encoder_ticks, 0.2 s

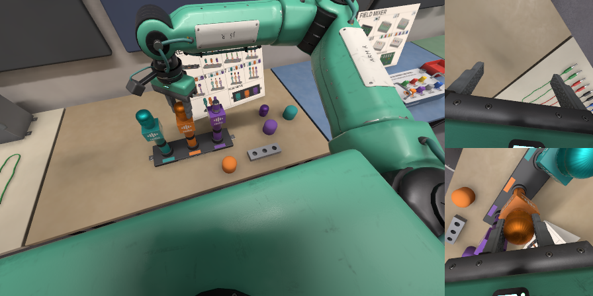R joints 99 20 -88 109 -80 92 -47, 475 2 222, 0 -1 -100, 69 73 -1, 42. L joints 100 80 -76 113 -78 111 -107, 447 460 297, -1 0 -100, -60 80 1, 110. Torso joints 591. Base. Camera 117 -18 566, 48 -15 -86, -30 -95 0
3180,2276,1045,3286,1139,3096,1508,42,3185,2961,1182,3337,1156,3316,827,110,591,0,0,2048

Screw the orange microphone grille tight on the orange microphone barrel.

3184,2276,1026,3290,1133,3080,1793,33,3185,2959,1182,3335,1156,3318,826,110,591,0,0,2048
